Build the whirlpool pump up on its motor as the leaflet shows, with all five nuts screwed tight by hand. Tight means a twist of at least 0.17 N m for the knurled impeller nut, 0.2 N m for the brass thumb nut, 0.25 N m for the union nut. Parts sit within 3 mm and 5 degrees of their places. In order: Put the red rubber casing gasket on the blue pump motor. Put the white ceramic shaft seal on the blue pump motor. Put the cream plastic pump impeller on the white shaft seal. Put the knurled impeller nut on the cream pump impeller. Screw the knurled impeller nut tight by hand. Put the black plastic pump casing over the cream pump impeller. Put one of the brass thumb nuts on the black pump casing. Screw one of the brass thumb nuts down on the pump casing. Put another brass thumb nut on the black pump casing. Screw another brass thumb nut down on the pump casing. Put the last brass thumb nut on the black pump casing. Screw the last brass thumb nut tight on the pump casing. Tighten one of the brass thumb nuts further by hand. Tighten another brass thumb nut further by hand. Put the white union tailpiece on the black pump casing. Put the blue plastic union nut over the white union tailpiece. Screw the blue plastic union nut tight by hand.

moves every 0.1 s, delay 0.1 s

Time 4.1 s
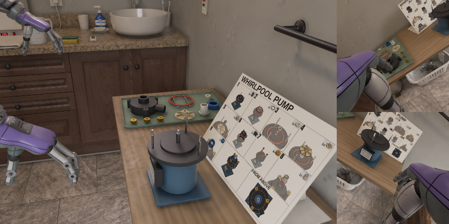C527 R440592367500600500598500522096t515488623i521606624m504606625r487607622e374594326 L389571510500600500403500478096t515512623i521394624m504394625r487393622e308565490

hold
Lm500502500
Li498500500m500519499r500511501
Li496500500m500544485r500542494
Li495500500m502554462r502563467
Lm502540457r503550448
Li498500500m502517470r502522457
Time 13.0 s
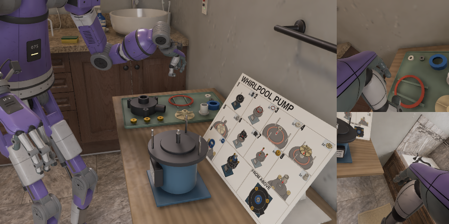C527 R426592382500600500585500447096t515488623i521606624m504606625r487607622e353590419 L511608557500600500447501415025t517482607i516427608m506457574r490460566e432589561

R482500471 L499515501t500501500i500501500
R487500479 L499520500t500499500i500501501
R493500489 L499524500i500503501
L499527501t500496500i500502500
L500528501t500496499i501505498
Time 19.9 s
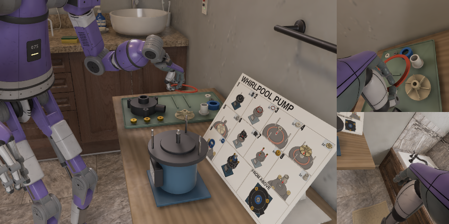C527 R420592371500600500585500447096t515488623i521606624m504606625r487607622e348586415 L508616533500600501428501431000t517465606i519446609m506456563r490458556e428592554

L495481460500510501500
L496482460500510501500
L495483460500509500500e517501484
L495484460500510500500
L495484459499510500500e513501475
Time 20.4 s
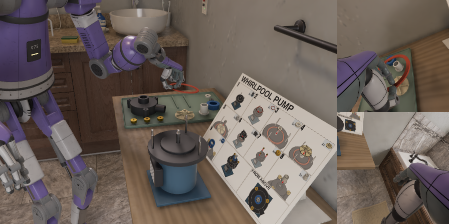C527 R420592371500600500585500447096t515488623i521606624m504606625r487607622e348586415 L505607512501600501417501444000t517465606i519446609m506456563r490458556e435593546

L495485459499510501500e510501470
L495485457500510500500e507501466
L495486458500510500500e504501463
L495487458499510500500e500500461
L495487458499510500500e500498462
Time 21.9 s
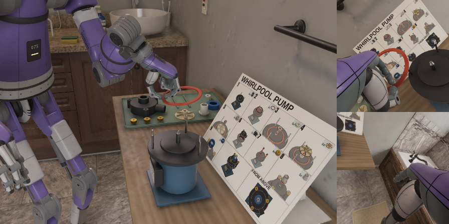C527 R420592371500600500585500447096t515488623i521606624m504606625r487607622e348586415 L498588447500600501400500494000t518466607i519447608m506455562r490457556e448586502

L495499458499510500500e520483487
L495501458499510500500e519482487
L496508467499508501500e516486493
L498513479499506501500e512492500
L499512491e507497504
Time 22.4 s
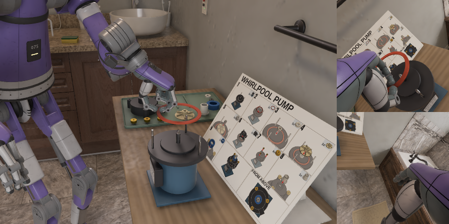C527 R419592371500600500585500447096t515488623i521606624m504606625r487607622e348586415 L495589428500600501400500509000t518465607i519447608m506455562r490457556e458577496

L500506497499502500500
Lt502495497i501505497
Lt501496498i500503498m500500501
Lt501497498m500501502r500501502
L501507501m500501504r500501503
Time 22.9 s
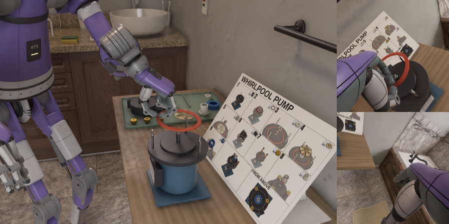C527 R419592371500600500585500447096t515488623i521606624m504606625r487607622e348586415 L495592426500600500401500512000t518465607i519446608m506455563r490457556e460576497

L501515501r500501503
L501522501m500500503r500501502
L501523500
L501524500
L500523500
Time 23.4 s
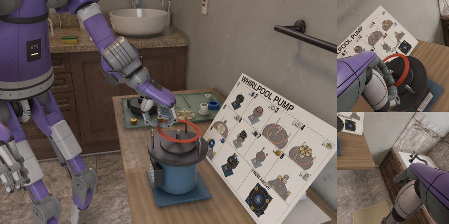C527 R419592371500600500585500447096t515488623i521606624m504606625r487607622e348586415 L496601427500600500401500512000t518465606i519446608m506456567r490458560e458579499

L500523500
L500522500
L499515500
L501512501501499502500
L501505501
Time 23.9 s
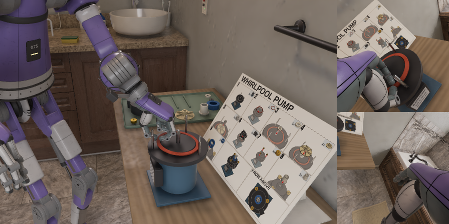C527 R419592371500600500585500447096t515488623i521606624m504606625r487607622e348586415 L495610426501600500401501512000t518466607i519447608m506456567r490459560e455582501

L501503501500500503500
L500504501t501496498i501504497m500500499r500500499
L500503501501500504500t501495498m500500498
L500503501i501505496r500499498
Li501506496m500499498r500499498
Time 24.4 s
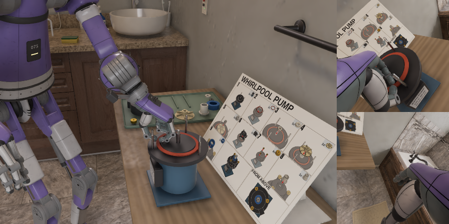C527 R419592371500600500585500447096t515488623i521606624m504606625r487607622e348586415 L495611426499600500401499512000t518465606i519446609m506456566r490458559e455582501

L501502501500499502500m500499498r500499498
hold
Lm500500499
Lt500498499i500503498
Lt500501500i500499500m500500501r500500501
hold
Lt500502500i500498500
Lt500503500i500497500
L501502501t500505500i499495500
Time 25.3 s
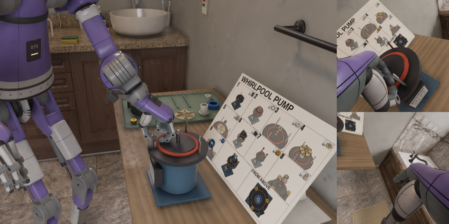C527 R419592371500600500585500447096t515488623i521606624m504606625r487607622e348586415 L495611426499600500401499512000t518465606i519445609m506455564r490457557e455582501

Li499490499m500500502r500502504
Lt500501500i499490499m500501506r500501505
Li499490499m500501505r500501505
Li499491499m500499504r500501504
L504500501i499491500m500500502r500501503
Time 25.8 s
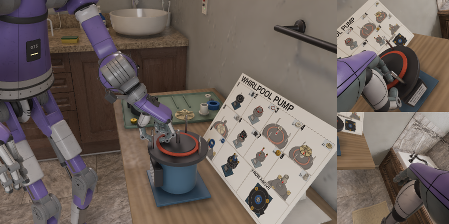C527 R419592371500600500585500447096t515488623i521606624m504606625r487607622e348586415 L493611426499600500401499512006t518469606i518440607m506456569r490459562e454582501

L503499500m500500502r500501502
L503496500m500500502
L504492500i499493501m500500502r500500501
L504486500500500500500i499493501
L504481500500500499500i499495502e508494497
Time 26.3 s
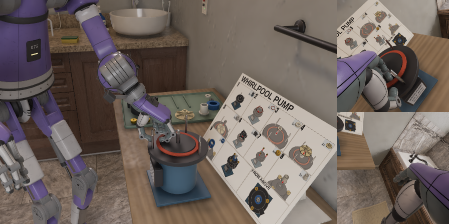C527 R419592371500600500585500447096t515488623i521606624m504606625r487607622e348586415 L493610426498600500401498512008t518469606i518436606m506455572r490460565e454582501

L503474500500499498500m500501501e510493495
L501471500i500503501
L499477500500500500500i501506500
L500488500
L500498500
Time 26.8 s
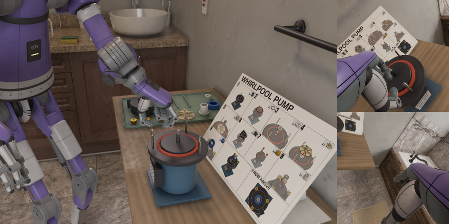C527 R420592371500600500585500447096t515488623i521606624m504606625r487607622e348587415 L494599426500600500401500512009t518469606i517434608m507457574r490460566e458579499

hold
L500500500t499502500i499498499
L502496507500498500500t499508500i499492499
L506490518500496500500t499508500
L511491533500493500500
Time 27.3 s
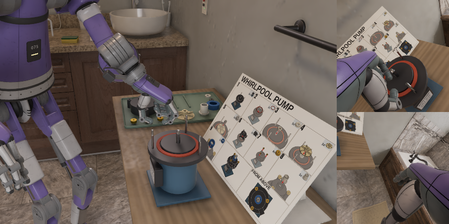C527 R419592371500600500585500447096t515488623i521606624m504606625r487607622e348587415 L494597428500600500401500510015t517474606i517432607m507457574r490460566e458579499

L516495546500491500500
L519502554500489500500
L519505554500489500500e505508539
L519507555501489500500
L519508554501490500500
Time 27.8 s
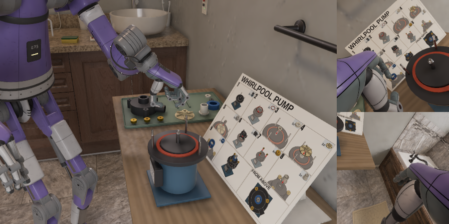C527 R419592371500600500585500447096t515488623i521606624m504606625r487607622e348587415 L502596452501600499400500493019t517477606i517429607m507457574r490460566e460583514

L519510555501489500500
L519510554500489500500
L518510553500489500500e497501539
L518511553501490500500
L519512554501489500500
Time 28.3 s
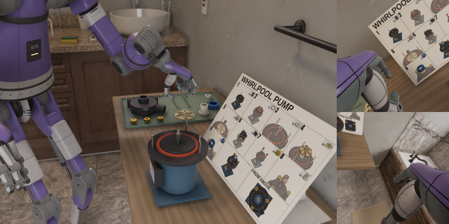C527 R419592371500600500585500447096t515488623i521606624m504606625r487607622e348587415 L512601480500600499403500475019t517477606i517429607m507457574r490460566e459586534

L519513554500489500500
L518513554500489500500
L518513553500490500500
L518513553501489500500e492494531
L518514552501489500500e493493528
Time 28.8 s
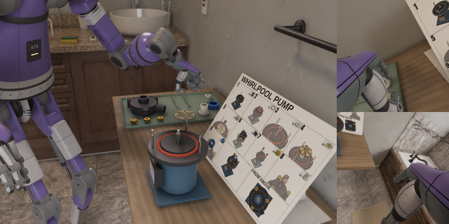C527 R419592371500600500585500447096t515488623i521606624m504606625r487607622e348587415 L521608508500600499410500457019t517477606i517429607m507457574r490460566e454585552

L518515553501489500500e492493525
L518515553500490500500e492494522
L518515552500490499500e493494520
L518516553500489499500e495494517
L518516551500489500500e497494513
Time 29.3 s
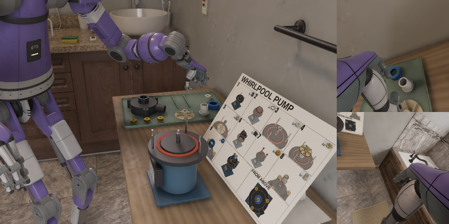C527 R419592371500600500585500447096t515488623i521606624m504606625r487607622e348587415 L530615535500600500419500441019t517477606i517429607m507457574r490460566e450581564

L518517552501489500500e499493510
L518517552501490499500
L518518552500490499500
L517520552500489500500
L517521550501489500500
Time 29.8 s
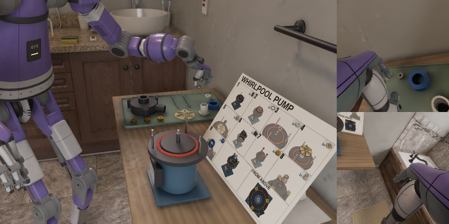C527 R419592371500600500585500447096t515488623i521606624m504606625r487607622e348586415 L539624562500600499432499427019t517477606i517429607m507457574r490460566e450578569

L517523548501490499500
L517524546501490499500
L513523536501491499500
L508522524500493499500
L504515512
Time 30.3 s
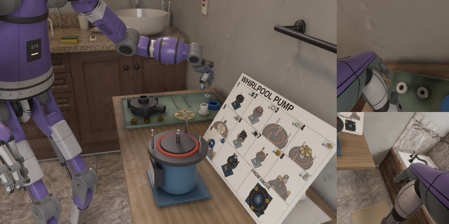C527 R420592371500600500585500447096t515488623i521606624m504606625r487607622e348586415 L547636584500600500446500416020t517477606i517429607m507457574r490460566e458575567

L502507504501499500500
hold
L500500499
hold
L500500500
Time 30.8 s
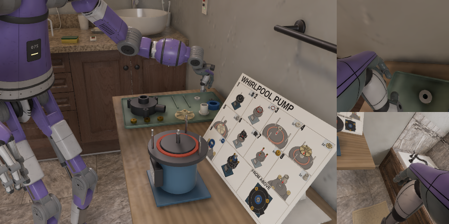C527 R420592371500600500585500447096t515488623i521606624m504606625r487607622e348586415 L547639586500600500447500415020t517477606i517429607m507457574r490460566e460575565

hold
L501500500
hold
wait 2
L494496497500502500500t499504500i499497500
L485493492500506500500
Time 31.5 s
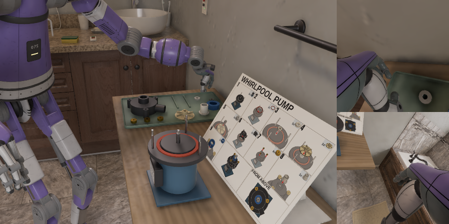C527 R419592371500600500585500447096t515488623i521606624m504606625r487607622e348586415 L548639586500600500447500415020t517477606i517429607m507457574r490460566e460574565

L475494487500509500500e469506522
L470499484499510500500i500499500
L474504486499509500500
L482507490499507500500
L491506494500504500500
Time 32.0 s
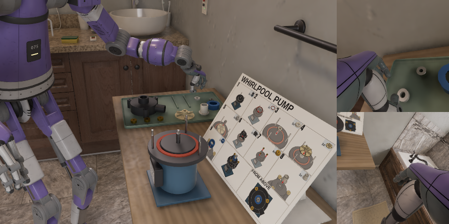C527 R419592371500600500585500447096t515488623i521606624m504606625r487607622e348587415 L536638580501600500435500424025t516481606i516426607m507457574r490460566e446577574

hold
hold
hold
L501508498
L503516496500500501500
L502522496
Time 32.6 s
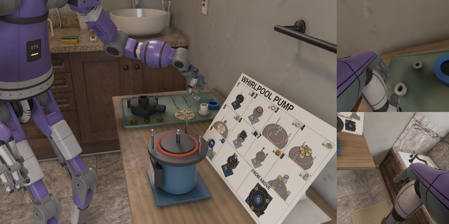C527 R419592371500600500585500447096t515488623i521606624m504606625r487607622e348587415 L535641578500600500434500425025t516481606i516426607m507457574r490460566e444578574

L501520499
L499514500
hold
hold
Lt501498500i500502501
Lt501495500i500504501
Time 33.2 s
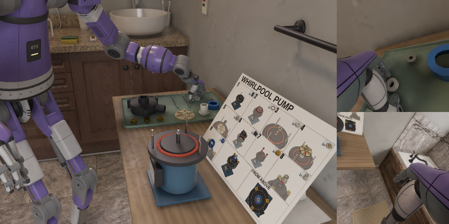C527 R419592371500600500585500447096t515488623i521606624m504606625r487607622e348587415 L535647577500600500434500425025t516481606i517426607m507457574r490460566e446580570

Li501504501
Li500505500
Li501505500
Lt500498500i500505500
Lt500497500i500504501
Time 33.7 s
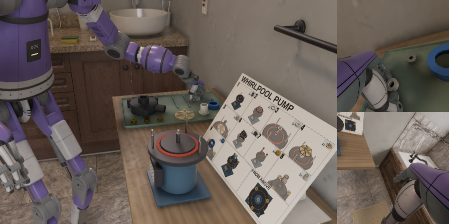C527 R419592371500600500585500447096t515488623i521606624m504606625r487607622e348587415 L535647578500600500434500425017t517476606i517432607m507457574r490460566e446580570

Lt500497500i500504501
Lt500500499i500501500
Lt500498498i500503498m500500497r500500497
hold
L500498500t501496499i501504499m500500497r500500497
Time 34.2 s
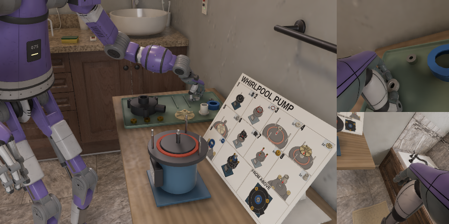C527 R419592371500600500585500447096t515488623i521606624m504606625r487607622e348587415 L535648578500600500434500425014t517475606i518435607m507457573r490460565e446580570

L500494500m500500497r500500497
L501490500m500500497
L501488500m500500497r500500497
L500487500
L500487500m500500497r500499498
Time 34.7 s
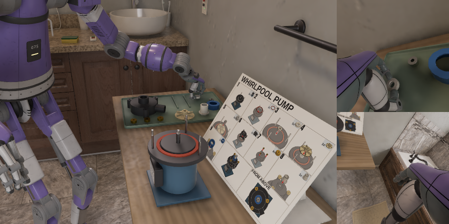C527 R419592371500600500585500447096t515488623i521606624m504606625r487607622e348587415 L535644577500600500434500425012t518473606i518435608m507456568r490460560e445579571

L500491500
hold
Lt499499499m500499499r500499499
hold
L500498498
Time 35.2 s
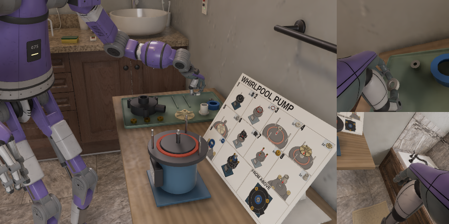C527 R419592371500600500585500447096t515488623i521606624m504606625r487607622e348587415 L535641577500600500434500425012t518473606i518434608m507456565r490459558e445579573

L498489491500502500500
L496479480500504500500
L494473467500505500500e496498504
L492473457500505500500
L491474451500506500500
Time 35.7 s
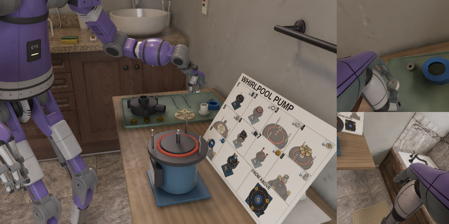C527 R419592371500600500585500447096t515488623i521606624m504606625r487607622e348587415 L534634570500600500430500428013t517473606i518435608m507456564r490458558e443578574

L491477449500506500500
L490478446499506501500
L490480447499506501500
L491480447500506501500e512505483
L490481446500506500500
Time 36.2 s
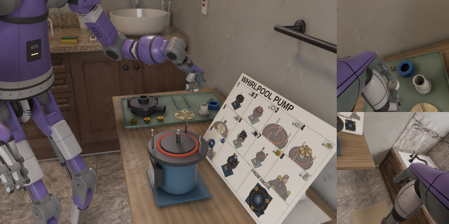C527 R419592371500600500585500447096t515488623i521606624m504606625r487607622e348586415 L529621544500600500423500436013t517473606i518435608m507456564r490458558e445581568

L491481447500506500500
L490482446499507501500
L490482445500507501500
L490483446500506500500
L490484445500506500500e516502466
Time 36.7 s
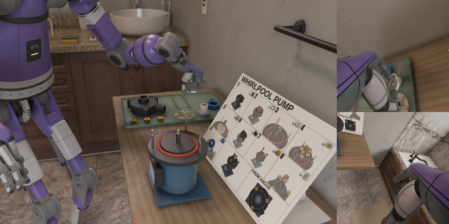C527 R419592371500600500585500447096t515488623i521606624m504606625r487607622e348586415 L524612517500600500417500445013t517473606i518435608m507456564r490458558e452585555

L490485447499506501500
L490485446500506501500
L490485445500506500500
L490485445500506500500
L490486445499506500500
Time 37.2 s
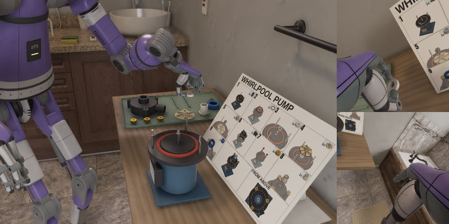C527 R420592371500600500585500447096t515488623i521606624m504606625r487607622e348586415 L519604489500600500411500454013t517473606i518435608m507456564r490458558e460585536

L490487446499506500500
L490487445499507500500e500494454
L490488445500507500500t501499500i501505498
L489489444500507500500
L489490444500506500500
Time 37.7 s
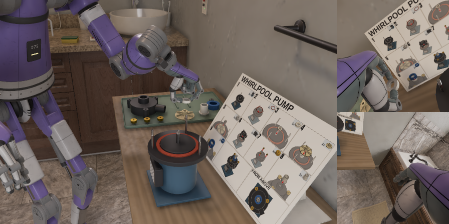C527 R419592371500600500585500447096t515488623i521606624m504606625r487607622e348586415 L514597460500600500407500464013t517473606i518435608m507456564r490458558e462582513

L490492445499506500500
L490495445499506500500e502480463
L490499448499506500500e508476471
L492505460499505500500e509479481
L495509473e507486489
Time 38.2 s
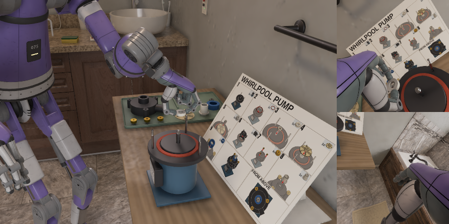C527 R419592371500600500585500447096t515488623i521606624m504606625r487607622e348587415 L509594432500600500403500474013t518473607i518435608m507456564r490458558e463572493

L498509487499502500500
hold
hold
L500500501500500500500
L500501501
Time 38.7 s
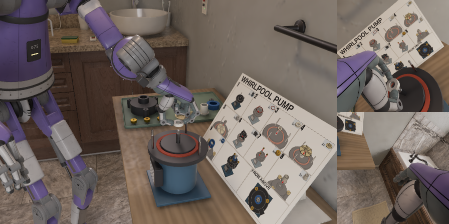C527 R419592371500600500585500447096t515488623i521606624m504606625r487607622e348586415 L508596425500600499403500477013t518473607i518435608m507456564r490458558e464569490

L500507501e503500503
L499514501e505500506
L500518501e503502505
L500518501e499504503
L500519500
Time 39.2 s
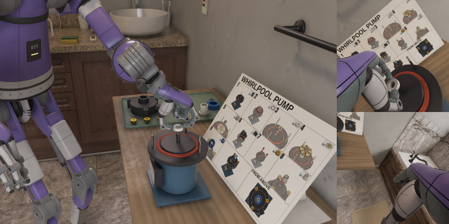C527 R420592371500600500585500447096t515488623i521606624m504606625r487607622e348586415 L508601425500600500403500477013t518473607i518435608m507456564r490458558e465569492

L500518500
L500517500
L499515500
L499510500
hold
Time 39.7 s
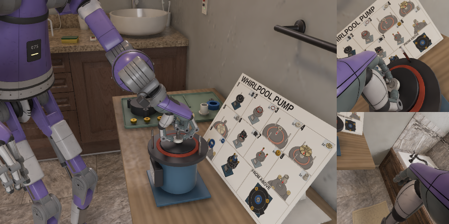C527 R420592371500600500585500447096t515488623i521606624m504606625r487607622e348587415 L508610426500600500403500477013t518473607i518435608m507456564r490458558e463571493

hold
Lt499499499i500503498
Li500501500
Lt500501500i500499500
Lt500502500i500499500
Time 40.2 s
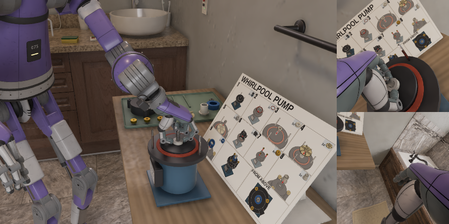C527 R420592371500600500585500447096t515488623i521606624m504606625r487607622e348587415 L508611426500600500403500477013t518473607i518434608m507455564r490458558e463572493

Lt500503500i500498500
Lt500503500i500498500
Lt499504500i499495500m500500502r500500501
Li499494500m500501505r500501504
Lt499501500m500500506r500501505
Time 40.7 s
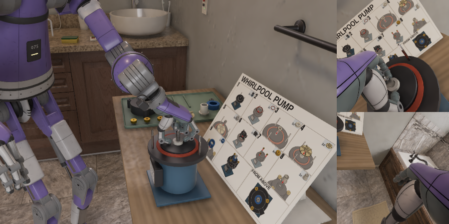C527 R419592371500600500585500447096t515488623i521606624m504606625r487607622e348587415 L508611426500600500403500477020t517478607i518430607m507456566r490458558e463572493

Li499497500m500500503r500501505
L501498500m500500503r500501504
L501485500m500501504r500501503
L500471501t500501500
L500462504r500500501
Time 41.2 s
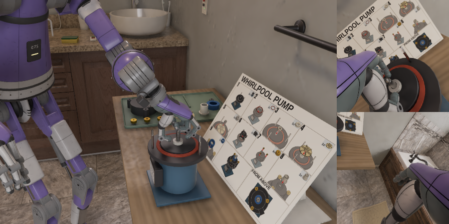C527 R420592371500600500585500447096t515488623i521606624m504606625r487607622e348587415 L508607426500600500403500477022t517479607i516426607m507457573r490460565e463571493

L501463511501501500500
L504471527501503500500e515500522
L505484543501504500500e515509538
L506496553500504501500e512515549
L506503556500504501500i500501501e507516554
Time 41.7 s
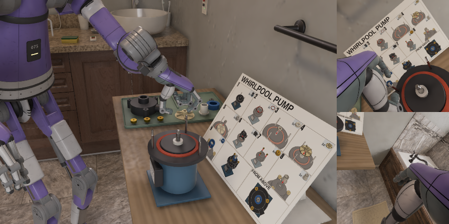C527 R420592371500600500585500447096t515488623i521606624m504606625r487607622e348586415 L509593438501600500402501482023t517479607i516426607m507457574r490460566e469571501

L506509556500504500500e503514556
L506512557501504500500i500501500
L506516556501504501500
L506516554500504501500
L506518555500504500500
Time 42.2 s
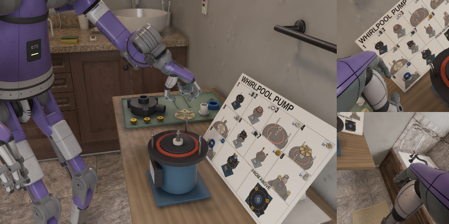C527 R419592371500600500585500447096t515488623i521606624m504606625r487607622e348586415 L512598467500600500401500489023t517480607i517427608m507457574r490460566e470578529

L506519554501504500500e490495562
L506520552501504500500
L506521552500504500500
L506523552500504500500
L506523552500504500500
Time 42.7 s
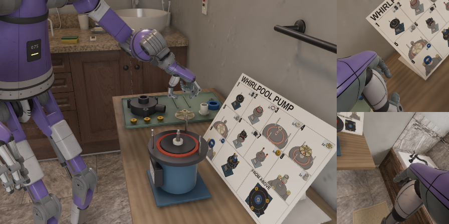C527 R420592371500600500585500447096t515488623i521606624m504606625r487607622e348586415 L515609494500600500400500496023t517480607i517427608m507457574r490460566e463575560

L506524552500504500500
L505525550500504500500
L505528550500504500500e487467539
L505529549500505500500
L506531547500504500500
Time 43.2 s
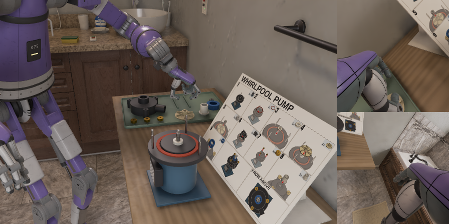C527 R419592371500600500585500447096t515488623i521606624m504606625r487607622e348586415 L517622520500600500400500504023t517480607i517427608m507457574r490460566e455562584

L505532542500504500500
L503530531500503500500
L501524518500502500500
L500515508
hold
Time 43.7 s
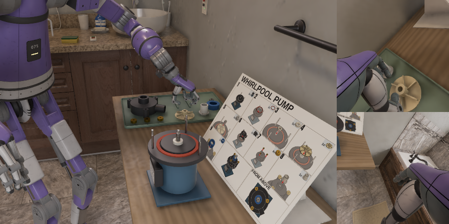C527 R419592371500600500585500447096t515488623i521606624m504606625r487607622e348586415 L519636536499600500400499510023t517480607i517427608m507457574r490460566e451555591

hold
hold
hold
L500508497500498499500
L500516495500495499500
L499522495
